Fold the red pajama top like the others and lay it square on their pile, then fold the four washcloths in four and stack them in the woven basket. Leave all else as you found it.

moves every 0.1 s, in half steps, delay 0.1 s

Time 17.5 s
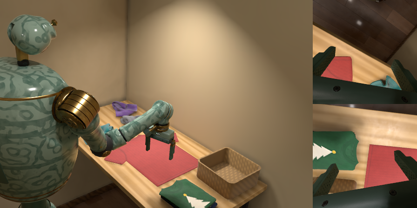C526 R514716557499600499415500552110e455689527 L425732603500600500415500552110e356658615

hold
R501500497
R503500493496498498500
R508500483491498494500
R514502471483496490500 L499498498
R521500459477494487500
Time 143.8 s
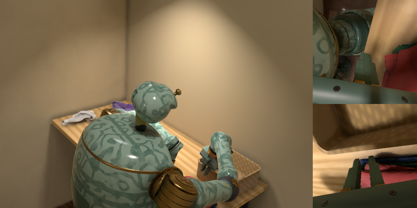C526 R571747569480595523554530422016e574702484 L512747530471593476571538559000e492697607

R495522503501500502500 L507528503
R498526504 L507530503502500499500e493524493
R498528501 L508532504e492524491
R496526498 L507532507e490520492
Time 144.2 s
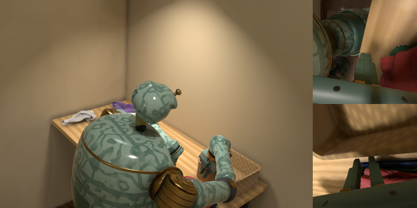C526 R571752570479595524554531422016e572704485 L513753531471593476571537560000e491701606

R495524496 L506528505
R495518496 L505520504
R498510497 L502510503
R499502498
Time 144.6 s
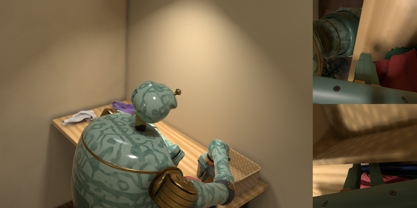C526 R570757569480595524554531422016e571706484 L515759532471593476571537560000e489704604

hold
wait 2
R496498498 L503500501
R495498496 L505498504
R493498493 L508498504
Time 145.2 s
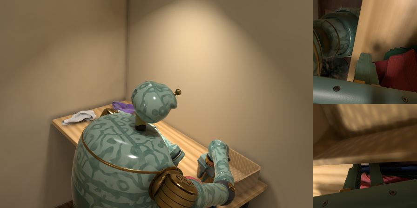C526 R569757569480595524554531422016e571707484 L515759533472593476571537560000e489705604

R493498493 L508498504
R493498493 L508496504
R492496491 L507496507
R490496492 L507496507
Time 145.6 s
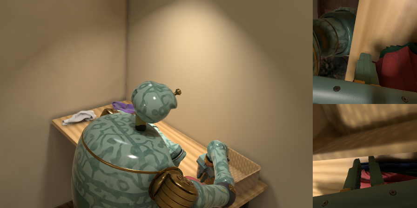C526 R568757568480595524554531422016e572708482 L517759534472593476571537560000e489704605

R491496494 L509496506
R494494495 L506494505
R494494495 L505492504
R493494493500502500500 L505492504
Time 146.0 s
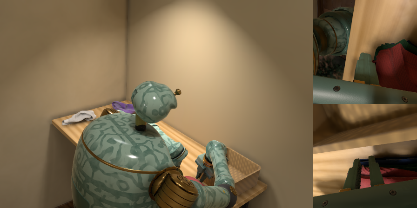C526 R567756567480595524554531422016e572709481 L519758535472593476571537560000e489703605

R493492493 L505492504
R494492495 L506490505
R494492495 L506492505
R494494495 L506494505
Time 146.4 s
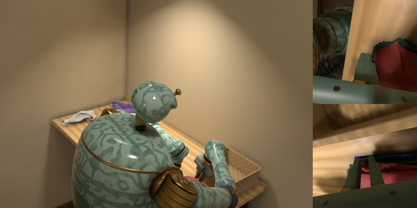C526 R565755565480595524553531421016e573709479 L520756536472593476571537560000e490701606

R491498494 L506496505
R491498494 L507496507
R493498493 L506498505
R494500495 L505498504
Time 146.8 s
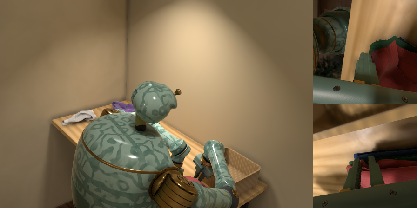C526 R564754564480595524553531421016e574710478 L522755538472593476571537560000e490700606

hold
R499498498
hold
hold
R510496508 L494498495
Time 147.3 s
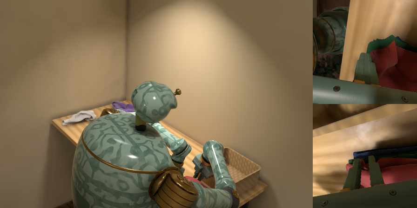C526 R563754564480595524553531421016e574710478 L522755538472593476571537560000e490700606

R520490515499498498500 L489498491
R523486516 L487496487499500503500
R520480511 L484494487
R516472499 L484492487500500500500
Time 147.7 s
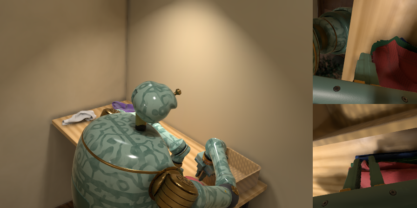C526 R566752566480595523554530422016e574707481 L520754537471593476571538560000e491700606

R514464485 L485490489
R520452472 L491488494
R524444464 L496484498502500499500
R528442459 L498478504503500498500
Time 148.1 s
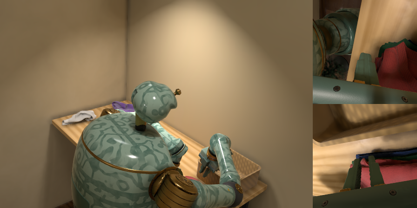C526 R570744563481595524554530422016e578704478 L517752535471593476571538560000e491699606

R528444456 L498472508502500496500
R525456459497508499500 L498466511502500496500
R521468464493518500500 L497464514
R520474465493524500500 L496464515503500498500
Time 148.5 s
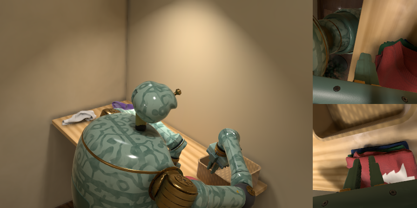C526 R576733554482595524552530420016e586699471 L517746536474594478572535560000e491694608

R516476467492526498500 L496466515503500498500
R515476465490528500500e518480480 L499470516502500496500
R514478464490528500500 L500472514504502495500
R512480465490528500500 L500474517505500497500
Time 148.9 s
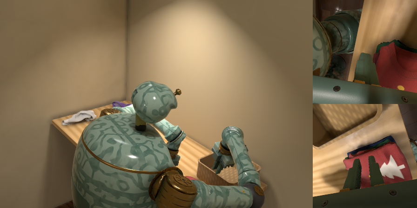C526 R581727547487597521535525410016e590695465 L517739540476595480572532561000e489688611

R512480465490528500500 L502476518505500497500e490486507
R510482464490528500500 L504478519505500494500
R508482466492528498500 L505478521505500494500
R505484465492528498500 L506478523504500495500
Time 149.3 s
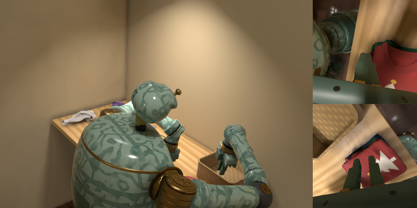C526 R583723539492598517514518403016e595689460 L517734544480596483574526562000e487684612

R505484465490528500500 L507480524505500494500
R504486463490528500500 L508480526505500494500
R502488464490528500500 L511480527504500495500
R500488464490528500500 L512482528507500495500
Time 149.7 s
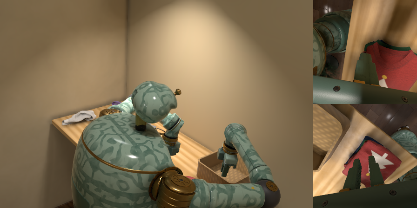C526 R584720531496599513492512401016e598682454 L519729549484598487575521563000e484680614

R496490466490528500500 L510482529507500495500
R496492469492526498500 L509484528504500495500
R495494472493524500500 L512486528504500495500
R495494475493522500500 L512488525504500495500
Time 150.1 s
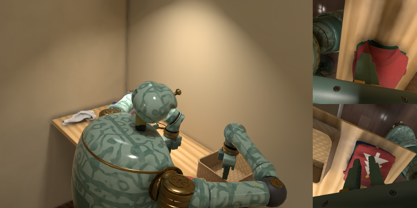C526 R584718524499600507471506404016e599676450 L522725556488599490576516564000e480676615

R494496477493520500500 L511488524504500495500
R494498480494516499500 L507490522505500497500
R493498483494514499500 L507492517503500498500
R493498486496512501500 L507494514503500498500
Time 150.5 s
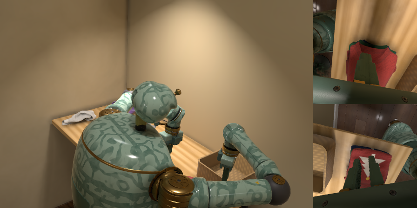C526 R583717519500600502457502410016e600672447 L524723561491599493576511564000e478675616

R495498489497510499500 L506496513
hold
hold
hold
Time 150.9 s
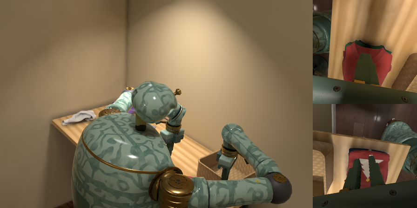C526 R582717517501600500450501413016e600670447 L526722564492600494576510564000e477674616

hold
hold
L497500499
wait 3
R495498496500506500514 L509498499499506498530
R493496493500510500500 L522498500501512497500
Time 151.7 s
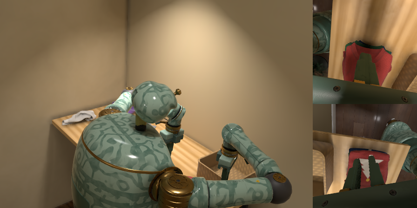C526 R582717517501600500450501414016e600670447 L525722564492600494577510564000e477674616

R490492490500514500500 L532498500501518497500
R489492488498518501500 L540498499501522497500
R487490485498522501500 L549496501501526497500
R484488484500526500500e500488490 L556496501501530497500
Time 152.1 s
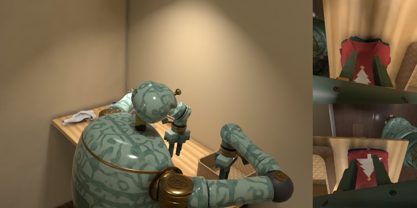C526 R580715515500600500439500420030e600667445 L533722564493600495585508551030e482675615

R483488482500528500500 L559496501502532496500
R483490482498528501500 L559496501502532496500
R483488482498526501500 L560496500499532496500
R483488482500526500500 L560498500499534496500e546518478
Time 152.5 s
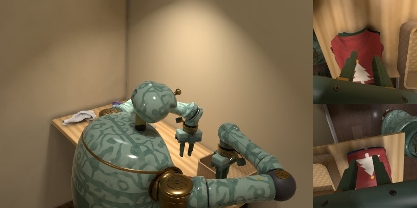C526 R576713511500600500424500435030e600663443 L547721564494600497596506529030e493676611

R483488482500528500500 L559498501501534494500e545518477
R483488482498528501500 L560496500501532494500e542518473
R483488482498528501500 L560494500502532496500
R483488482500528500500 L558496499502532496500
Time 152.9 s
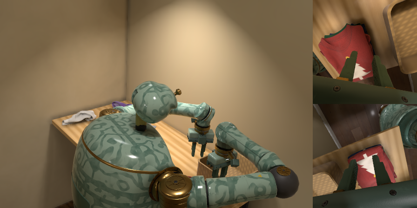C526 R573710507500600500412500453030e600658440 L560720564496600498600504503030e503680606

R486488483500526500500 L558498499501532494500
R484488484498524501500 L556496501501532494500
R485490486498522501500 L550496502502528496500
R487492487500520500500 L544496501501524497500
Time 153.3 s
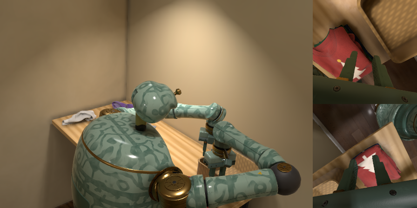C526 R569708504500600500404500471030e599654438 L573719564499600500598501479030e512682599

R490494490500516500500 L534498501501518497500
R493494493500512500500 L526498499501514497500
R495496496 L513498498501508497500
L503498501
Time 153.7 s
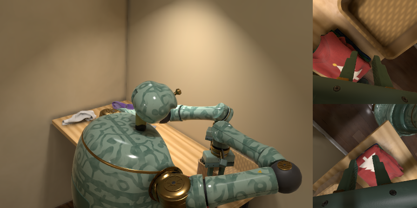C526 R567707502500600500402500482030e599651436 L580719564500600500594500466030e517684594

hold
hold
hold
B500503500
B499507501
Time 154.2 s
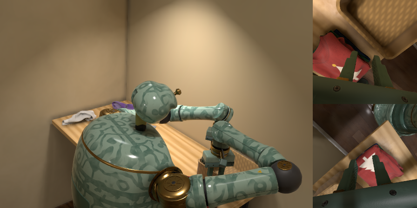C526 R567707502500600500402500482030e599650436 L581719564500600500594500466030e517684594

B498513502
B497518503
B496523504
B495527505
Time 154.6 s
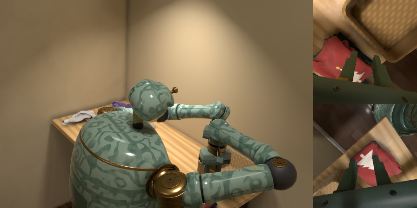C526 R564707506500600500402500482030e596650441 L577719569500600500594500466030e513684598

B495531505
B494536506
B494540506
B493544507
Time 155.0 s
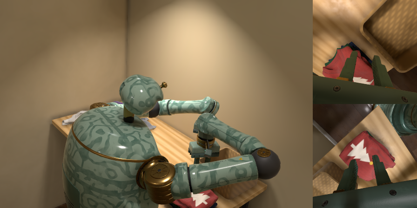C526 R555707518500600500402500480030e587650454 L566719581500600500595500468030e502684609

B492548508
B492550508
B492552508
B491554509
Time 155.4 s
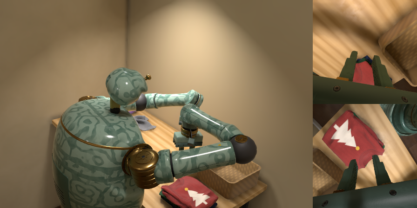C526 R540707537500600500402500478030e574650473 L550719600500600500595500470030e486684626

B490556509
B490557509
B491558510
B491558510
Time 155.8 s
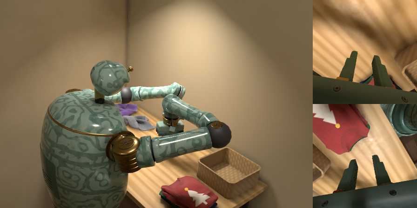C526 R522707558500600500403500475030e558650495 L531719621500600500596500473030e465684646

B490557509
B490557509
B491556509
B491554509
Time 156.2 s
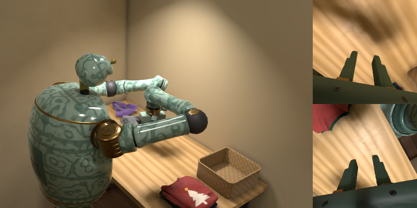C526 R503707579500600500404500472030e541650517 L510719643500600500597500476030e444684666

B492552509
B492549508
B492547507
B493543507
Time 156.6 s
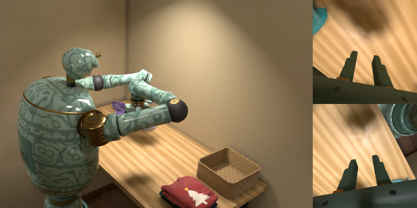C526 R486707599500600500405500470030e525650537 L491719662500600500598500478030e424684683

B494540507
B494536506
B495531505
B496526504
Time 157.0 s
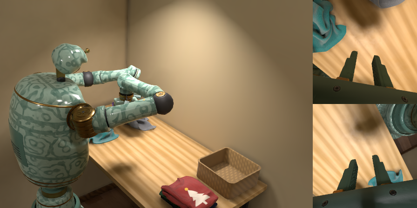C526 R472707613500600500405500468030e512650552 L475719677500600500598500480030e408684696

B496522503
B497517503
B498512502
B499507501
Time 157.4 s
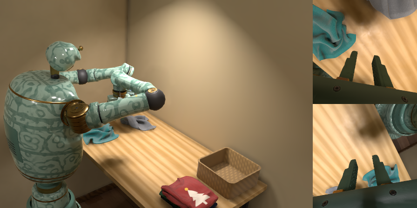C526 R463707621500600500406500467030e505650561 L466719684500600500598500481030e399684703

hold
hold
R489504505498506501503 L498506497500500500503
R477510516497512499500 L495514496
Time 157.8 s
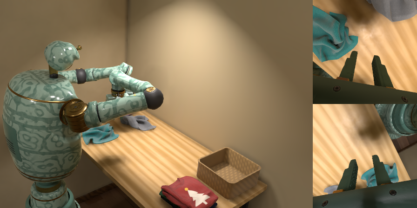C526 R462707622500600500406500467030e504650562 L465719686500600500598500482030e398684704

R465518524497518499500 L492520498
R457524529496522501500 L492524498
R450530534494526502500 L492530496
R445534537494532502500 L489534495
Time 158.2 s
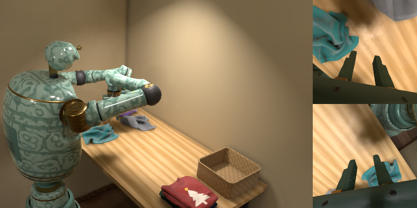C526 R455711627499600497402499479033e501650572 L464723685500600500598500482033e396687704

R445540540494534502500 L488538493
R443544541494532502500 L488538493
R444546538494532502500 L488538493
R447546539494534502500 L488538493
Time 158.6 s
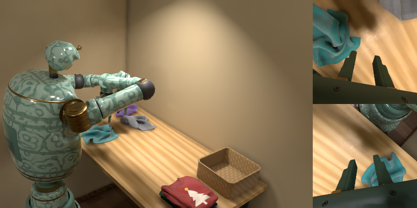C526 R443720636497600493400497504033e494651588 L462732684500600500598500482033e394693704

R448548538494534502500e462532558 L488536493
R450552537494534502500 L489536495
R453554537496530501500 L489538495e489532491
R454556536497528499500 L488538493e489534491
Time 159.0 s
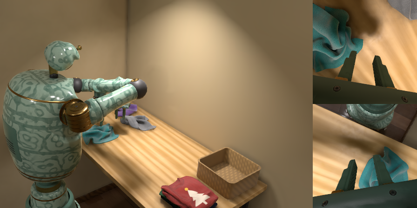C526 R432731645493599489405497530033e485657601 L459740683500600500598500482033e391699703

R456560535499526498500 L490536492
R460562534501522497500 L490536492
R467556530501520497500 L491532494
R471550525500518500500 L491528497
